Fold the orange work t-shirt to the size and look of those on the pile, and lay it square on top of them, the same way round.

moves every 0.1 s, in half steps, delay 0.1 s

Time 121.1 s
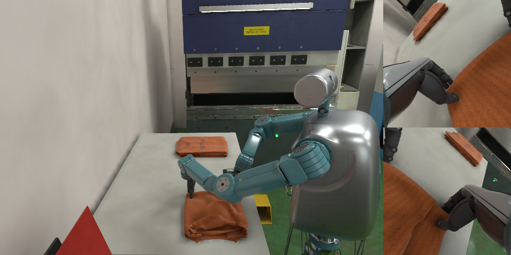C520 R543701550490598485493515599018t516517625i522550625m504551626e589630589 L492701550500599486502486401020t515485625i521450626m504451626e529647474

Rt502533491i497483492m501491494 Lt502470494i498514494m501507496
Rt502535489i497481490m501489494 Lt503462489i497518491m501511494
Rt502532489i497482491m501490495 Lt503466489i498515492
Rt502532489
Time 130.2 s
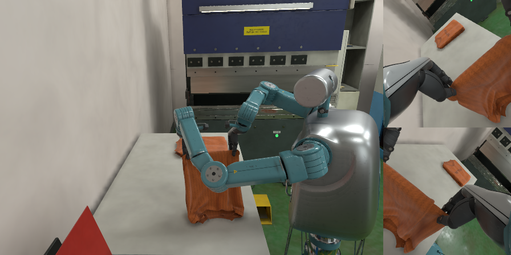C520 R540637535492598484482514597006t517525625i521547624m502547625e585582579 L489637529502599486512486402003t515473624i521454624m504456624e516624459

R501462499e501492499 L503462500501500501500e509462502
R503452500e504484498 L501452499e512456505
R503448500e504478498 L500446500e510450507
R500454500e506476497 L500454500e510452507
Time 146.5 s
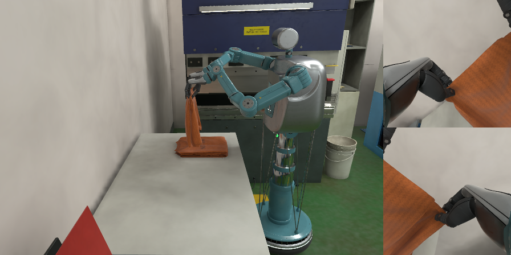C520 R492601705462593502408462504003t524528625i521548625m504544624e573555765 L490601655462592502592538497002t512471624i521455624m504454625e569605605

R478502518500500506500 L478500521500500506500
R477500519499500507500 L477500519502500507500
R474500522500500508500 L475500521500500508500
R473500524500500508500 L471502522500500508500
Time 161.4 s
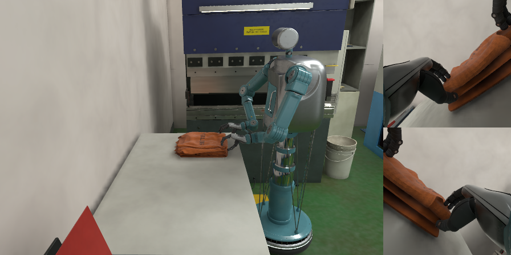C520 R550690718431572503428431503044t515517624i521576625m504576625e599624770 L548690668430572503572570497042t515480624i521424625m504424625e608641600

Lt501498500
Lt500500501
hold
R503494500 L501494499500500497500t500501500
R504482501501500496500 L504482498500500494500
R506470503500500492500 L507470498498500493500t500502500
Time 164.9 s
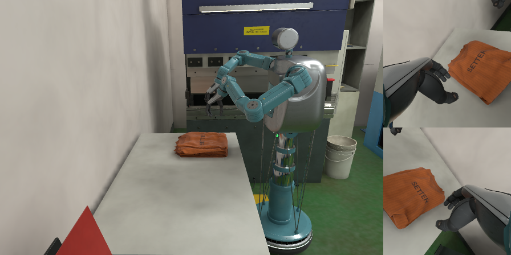C520 R531633732513599503403513479050t515515624i521579625m504579625e591564791 L529633658513599496595487473050t515485624i521421625m504420625e574607590

R452532513499510504500e480510484 L454532488500492506500e504506498
R447536516500512506500e477516481 L448536485500490506500e503504500
R444538516500512508500e477522481 L443538485502488507500
R440540518500512508500e475524477 L441540484502488507500
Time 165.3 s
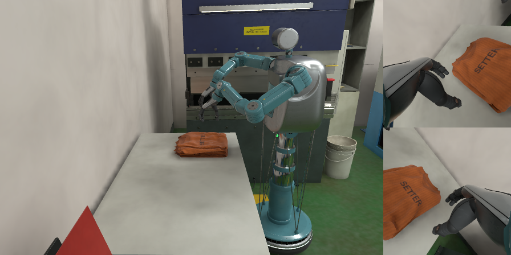C520 R520641735510600502401510486075t515502624i521592625m504592625e586567787 L518641655510600497597490480075t515498624i521408625m504408625e574608590

R439540519499512507500e474526476 L441540484502488507500
R440538518499512507500e472526471 L440538483500488508500
R443542518499512507500e475528471 L441542484502490507500
R443534518500512508500 L444534487502490507500
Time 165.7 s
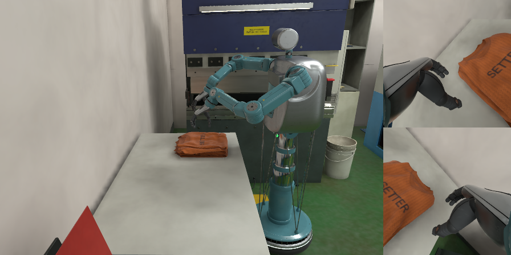C520 R507649738505600500400505495076t515501624i521592625m504592625e581572781 L505649651505600499599495488076t515498624i521408625m504408625e574609594

R451536518500512506500 L451534485502490507500
R458530513500510506500 L459528489502492507500
R465524511500508506500 L464522492500494506500
R479512505 L480514495500496503500
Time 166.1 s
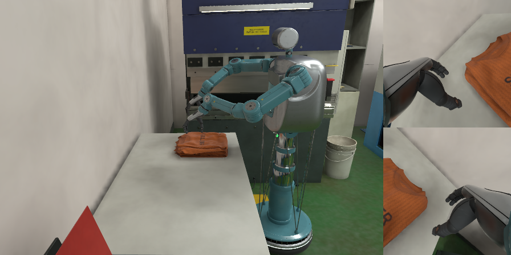C520 R496657742501600500400501504076t515501624i521592625m504592625e577578775 L494657649501600500600499495076t515498624i521408625m504408625e573610598

R493504502
hold
hold
hold
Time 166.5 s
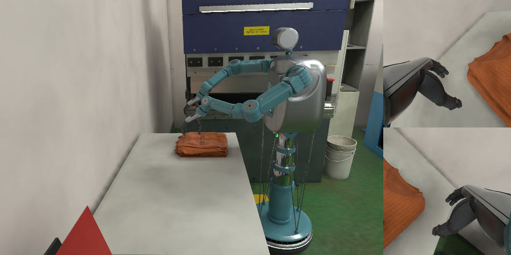C520 R495657742500600500400500504076t515501624i521592625m504592625e576578775 L494657648500600500600500496076t515498624i521408625m504408625e573610599

R500510500e506528508 L499510501e503520506
R500526500e512566514 L499524501e506546511
R501544501e513590515 L500542500e508566512
R499550501e512596511 L500550500e509572514
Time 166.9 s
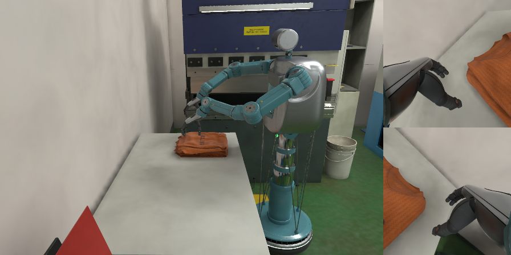C520 R495661742500600500400500504076t515501624i521592625m504592625e578590777 L493661648501600500600499496076t515498624i521408625m504408625e574618600

R500552500e510590507 L500554500e509570514
R500548500e507580504 L500548500e506562511
R500542500500500500500e504570504 L500542500e502556507
R500540500e504568504 L500540500e502556507
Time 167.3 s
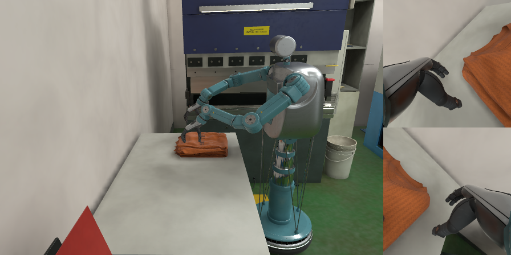C520 R495672742500600500400500504076t515501624i521592625m504592625e580608778 L493672648501600500600499496076t515498624i521408625m504408625e575632603

R500540500e506570503 L500540500e503558508
R500540500e506572503 L500538500e503558508
R500534500e506572503 L500534500e502558510
R500522500e507566501 L499522499e500552511
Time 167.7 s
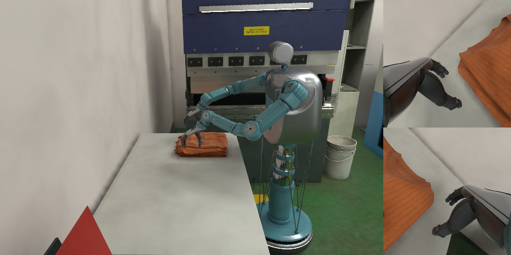C520 R495681742500600500400500504076t515501624i521592625m504592625e581623779 L494681648501600500600499496076t515498624i521408625m504408625e576645604

Re508546497 Le505532513
R500500500
L501498501
hold
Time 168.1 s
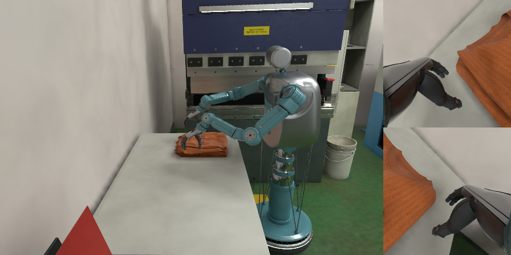C520 R495682742500600500400500504076t515501624i521592625m504592625e582629778 L493682648500600500600500496076t515498624i521408625m504408625e576649606

hold
R500510500 L500512500
R501520499 L500522500
R500528497 L500532500
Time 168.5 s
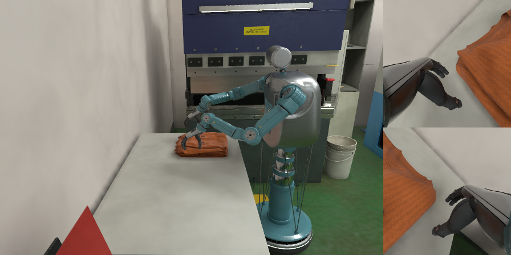C520 R495683742500600500400500504076t515501624i521592625m504592625e582630778 L494684648501600500600499496076t515498624i521408625m504408625e577649606

R500532497 L499536501
R500534497 L500536503
R499534499 L501536501500500503500
R500530500 L501532501
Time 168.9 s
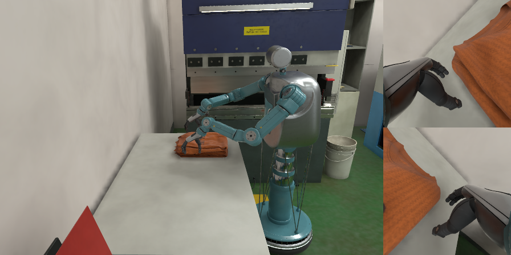C520 R495690741501600500400501504076t515501624i521592625m504592625e582632776 L493691649500600500600500496076t515498624i521408625m504408625e579651607

R501524499 L500526500
R501514499 L501516501
hold
hold
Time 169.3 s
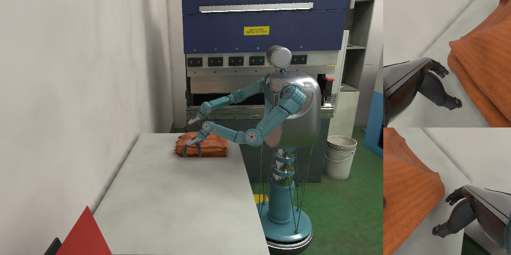C520 R495694741500600500400501504076t515501624i521592625m504592625e583634775 L494696649499600500600501496076t515498624i521408625m504408625e580652608

hold
R498500496 L500498503
R500500492 L499498507
R500498489 L498498511
R499498486 L499498513
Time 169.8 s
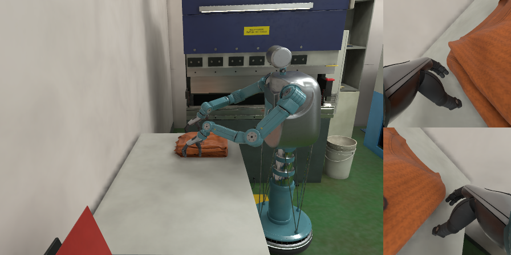C520 R495694740500600500400500504076t515501624i521592625m504592625e582634774 L493695650499600500600501496076t515498624i521408625m504408625e579652609

R498498485 L502498515
R499500483 L502498515
R499500483 L501498517
R499500483 L501496517
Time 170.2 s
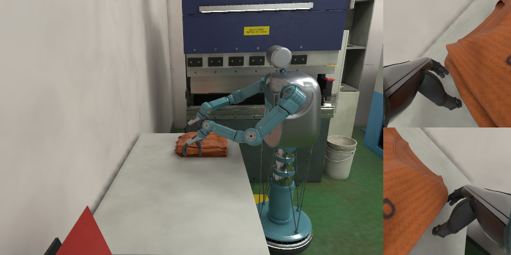C520 R495694736500600500400500504076t515501624i521592625m504592625e581635772 L494695654499600500600501496076t515498624i521408625m504408625e579651611

R499498483 L501496517
R499498483 L499498516
R499498483 L501498514
R499500486 L501498514
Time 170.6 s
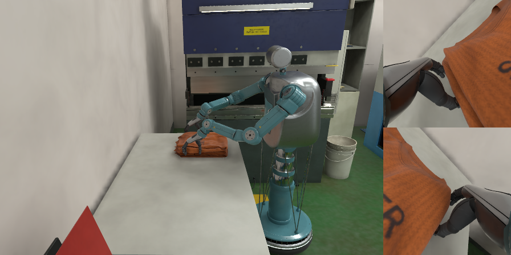C520 R495694733500600500400500504076t515501624i521592625m504592625e580635771 L494694656499600500600501496076t515498624i521408625m504408625e578651613

R499500486 L501498514500500500500
R501500487 L501498514
R500498489499498501500 L502498513
R500498492499498501500i503500500
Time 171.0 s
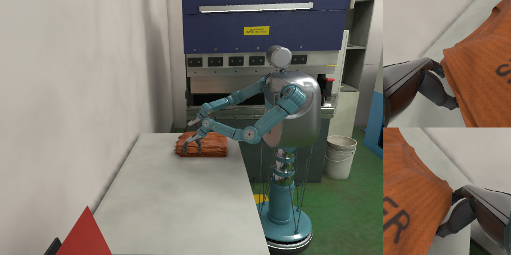C520 R495694732500600501400500505076t515501624i519593625m504592625e580635770 L494694658499600499600501497076t515498624i518408625m504408625e578650615

R500500492
Ri504499500 Li504500500
Li504500501
Ri504499501
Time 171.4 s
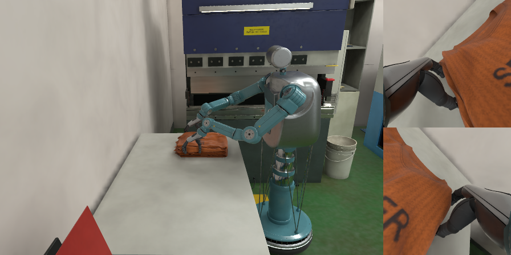C520 R494694732500600501400500505076t515501624i521592626m504592625e580636770 L494693658499600499600501497076t515499624i520408626m504408625e578651615

Li505500501
Ri504499501 Li505500500
Lt501500500i506500500
Ri504499500 L502504507
hold
Li505500500
hold
hold
Ri503500500
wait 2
Lt502500500i503501500
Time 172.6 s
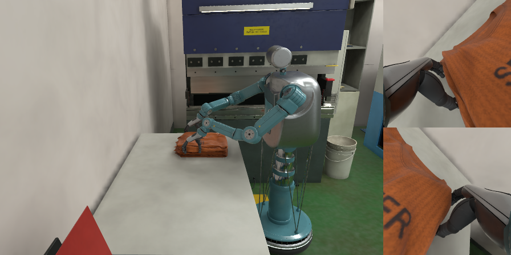C520 R494694731500600501400500505076t515501624i522592625m504592625e580636770 L493693658499600499600501497077t514499624i522407625m504408625e578651615

hold
Lt503499500i502501500
Lt504499501
Ri502499500
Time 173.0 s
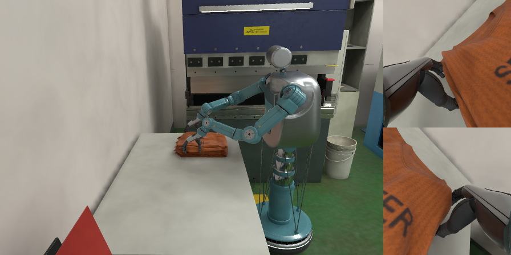C520 R494693731500600501400500505076t515501624i522593625m504592625e580636770 L493693658499600499600501497077t513500624i523407625m504408625e578650615

Lt505498501i501501501
hold
Ri501499500 Lt506498500
Lt504499500i499501500m500501500
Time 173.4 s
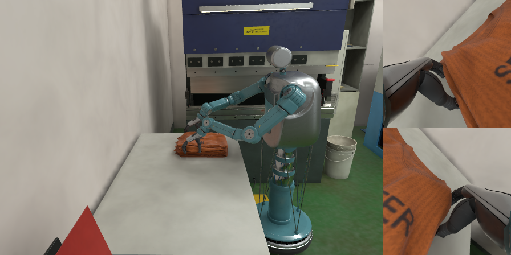C520 R494693731499600500400499505076t515501624i522592625m504592625e580636770 L494693658499600500600501496077t513499624i523408626m504408625e578650615

Lt503495501i499503500m500502501
Lt502493501i499505500m500503500
Ri500499500 Lt503494501i500504500
Lt503497500i500502500m500501500
Lm500501500
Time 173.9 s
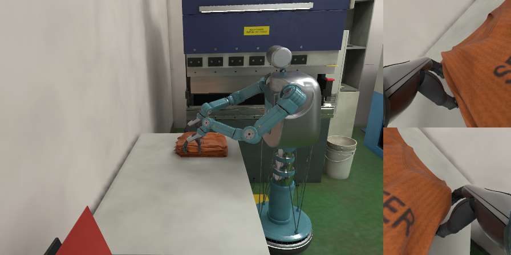C520 R494693731499600500400499504076t515501624i521592625m504592625e580636770 L494693659499600500600501496071t512497624i521411626m504410625e578650615

hold
Ri501499501
Lm500501500
hold
Lt503499500
Ri500499500
hold
hold
Lm500501500
Ri501499500 Li501501500
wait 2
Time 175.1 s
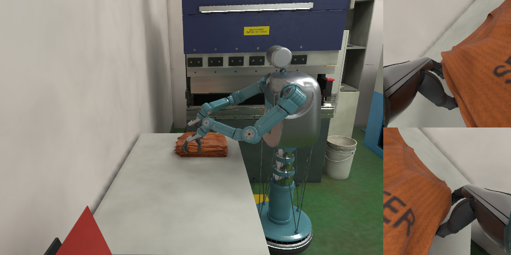C520 R494693730499600500400499504076t515501624i521592625m504592625e580636770 L494693659499600500600501496070t513496624i520411626m504412625e578650615

hold
hold
hold
hold
R502506518t500499500i500501500m500502500 L499502486i501501500
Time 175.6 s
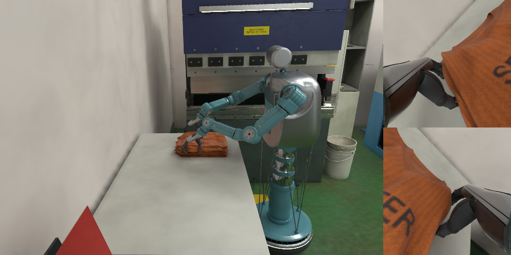C520 R494693730499600500400499504076t515501624i521592625m504592625e580635770 L494694659499600500600501497069t515496624i520411625m504412625e578650615

R501506534t500493500i501507500m500507500 L500502470t500502501i501498501m500497501
R502504542t500489499i500511500m500513500 L499500463t500510501i500490501m500489501
R501498537t500489498i499510499m500512500 L499494466t500515499i500488500m500483500
R504486528t500493499i499507499 L500484473t500513498i500488498m500485499
